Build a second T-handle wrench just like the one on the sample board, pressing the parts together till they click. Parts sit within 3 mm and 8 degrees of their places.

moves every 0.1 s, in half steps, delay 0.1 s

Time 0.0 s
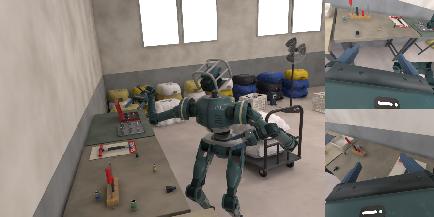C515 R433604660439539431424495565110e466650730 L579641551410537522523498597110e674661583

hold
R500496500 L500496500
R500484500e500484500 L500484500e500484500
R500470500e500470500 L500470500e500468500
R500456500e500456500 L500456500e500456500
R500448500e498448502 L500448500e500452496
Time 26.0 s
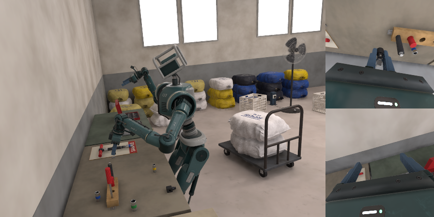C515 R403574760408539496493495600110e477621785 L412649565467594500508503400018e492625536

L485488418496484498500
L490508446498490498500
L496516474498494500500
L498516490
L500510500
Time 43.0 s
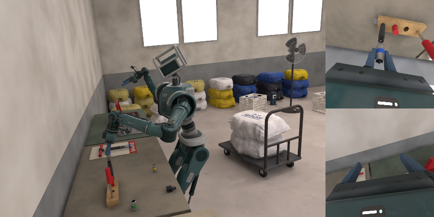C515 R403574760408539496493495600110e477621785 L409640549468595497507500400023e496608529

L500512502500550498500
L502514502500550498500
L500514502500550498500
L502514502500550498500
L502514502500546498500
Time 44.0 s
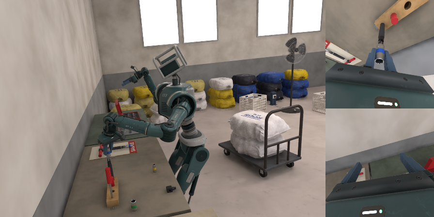C515 R403574760408539496493495600110e477621785 L409641550475595520436499423023e495607529

hold
L500516500500494498500
L500518500500488498500
L502522500500480498500
L502526498500474496500
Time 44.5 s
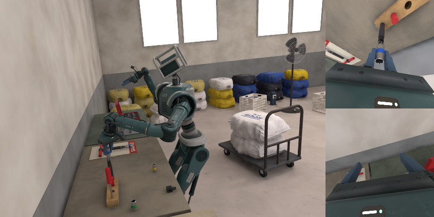C515 R403574760408539496493495600110e477621785 L409641550473594519440499420023e495608529

L502534498500476494500
L500542498500484494500
L502550498500490494500
L502556498
L504560500
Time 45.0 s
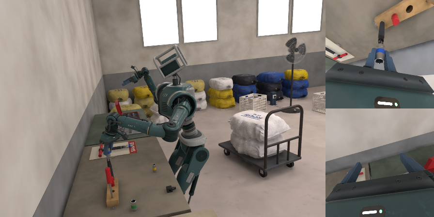C515 R404574760408539496493495600110e477621785 L409641550468593515453498412023e497608528

L504562500
hold
hold
L504564498
L502560500
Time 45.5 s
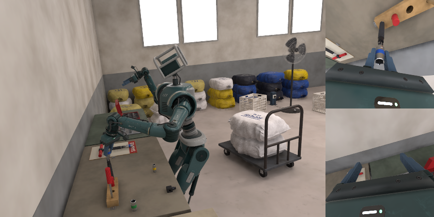C515 R404574760408539496493495600110e477621785 L409642550467593515453497412024e498608528

L504556500
L504560500
L504560498
L502554500
hold
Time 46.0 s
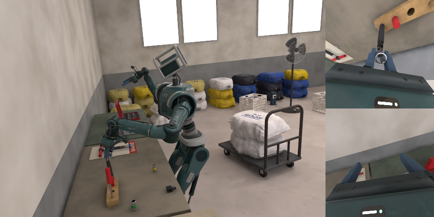C515 R403574760408539496493495600110e477621785 L409646550468594515453499412023e498609528

hold
hold
L502530500
L502520500
L500508500
L500496502
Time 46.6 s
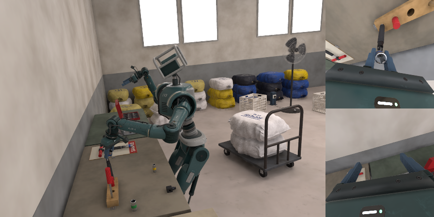C515 R403574760408539496493495600110e477621785 L409646550470594515453499412023e498609528

L500490502
L498486502
hold
hold
hold
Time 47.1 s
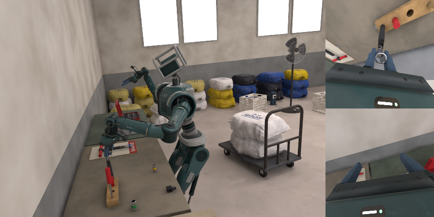C515 R403574760408539496493495600110e477621785 L409644550472595515453500412023e497609529

L500504500
L500508500
L500512500
L500514500500500498521
hold
hold
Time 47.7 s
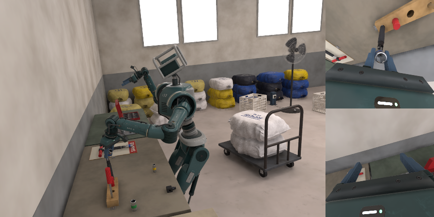C515 R403574760408539496493495600110e477621785 L409645550472595515453500412029e497609529

L500502500
hold
hold
hold
hold
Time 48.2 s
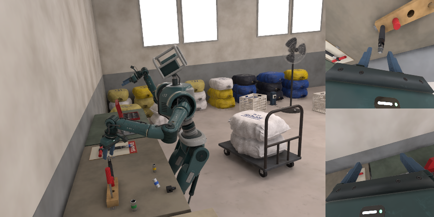C515 R403574760408539496493495600110e477621785 L409646550472595515453500412044e497609529

hold
hold
hold
hold
hold
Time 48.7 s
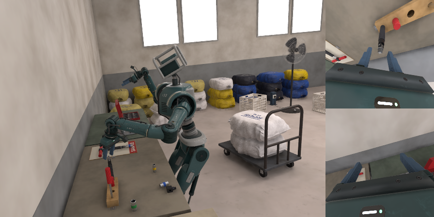C515 R403574760408539496493495600110e477621785 L409646550472595515453500412044e497609529

hold
hold
hold
hold
hold
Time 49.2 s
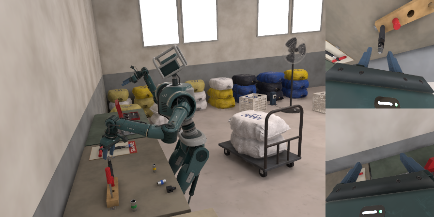C515 R403574760408539496493495600110e477621785 L409646550472595515453500412044e497609529

hold
hold
hold
hold
hold
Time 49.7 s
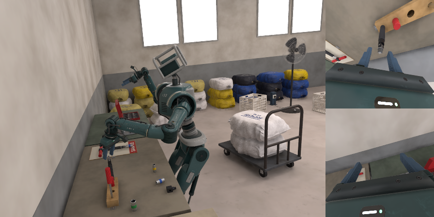C515 R403574760408539496493495600110e477621785 L409646550472595515453500412044e497609529

hold
hold
hold
hold
L504490498500500500506
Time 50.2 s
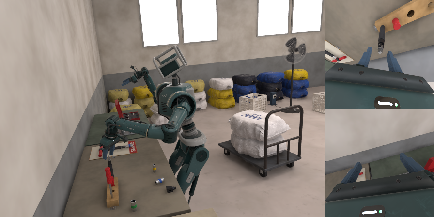C515 R403574760408539496493495600110e477621785 L409646550472595515453500412044e497609529

L508476496
L516458492
L526452492498496498500
L546464490496486492500e526476490
L564488490494476488500e540478488
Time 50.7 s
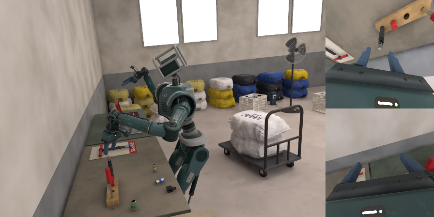C515 R403574760408539496493495600110e477621785 L413637549473595513455500411050e498607528

L584518491492466484500e562482486
L598542493492462482500
L604552495494460484500
L604556497496460486500
L604556497500460488500
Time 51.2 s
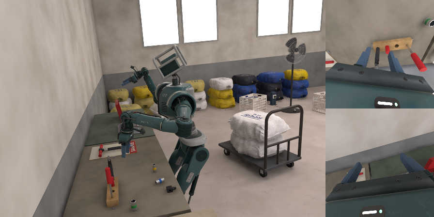C515 R403574760408539496493495600110e477621785 L437645546484599500485498401050e515601525

L604558497502460488500
L600560497502458488500
L596564497504456490500
L588570499506456490500
L578574499506458490500
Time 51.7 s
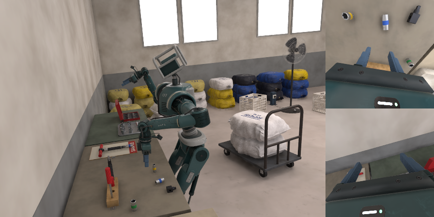C515 R403574760408539496493495600110e477621785 L464661546494600497523499403050e536591526

L558572500506464492500
L536562500504474494500
L518542500502486496500
L506522500502494498500
L500508500
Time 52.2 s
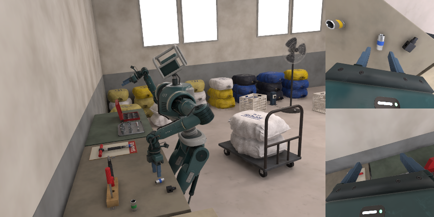C515 R403574760408539496493495600110e477621785 L475676546500600500546500411050e540588527

L500504500500500500500
hold
hold
hold
L500502500496500504500
L502504500494500510500
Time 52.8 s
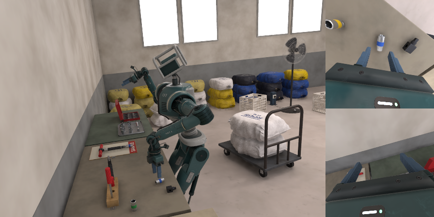C515 R403574760408539496493495600110e477621785 L475677546500600500546500411050e540588527

L504510502488498520500
L506514502484498528500e526480512
L508516506480498534500e530480512
L506514504478496538500e524486512
L506514506478496538500e520496508
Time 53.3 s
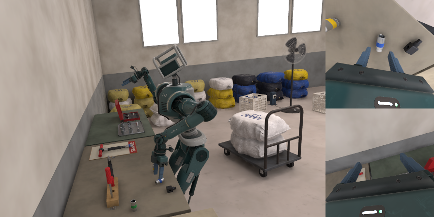C515 R403574760408539496493495600110e477621785 L476680546481597488548499412050e545584529

L506514504478498536500
L506514504478498536500
L506514504478498536500
L502514502482498534500
L500516500484498530500
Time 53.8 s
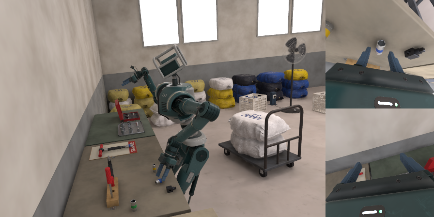C515 R403574760408539496493495600110e477621785 L479684547452582470550498414050e547586530

L498518498486498522500
L498516498490498516500
L498512498494500512500
L498508500496500508460
L498504500498500504460
